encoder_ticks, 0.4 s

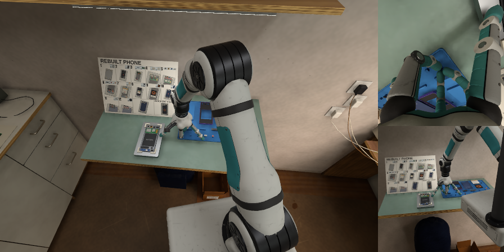R joints -12 41 104 0 35 28, 576 110 26, 0 0 -100, 96 -27 0, 7, tips 0 -11 132, 106 -34 136, 7 9 133, -7 9 133, -106 -35 135. Torso joints 818. Base. Camera 17 175 817, 60 -11 -80, -17 -99 0
1911,2514,3229,2046,2449,2362,7,0,-11,132,106,-34,136,7,9,133,-7,9,133,-106,-35,135,818,0,0,2048

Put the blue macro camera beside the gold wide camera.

1843,2550,3118,2046,2524,2430,5,0,-11,132,109,-35,133,6,9,132,-6,8,132,-106,-34,135,818,0,0,2048
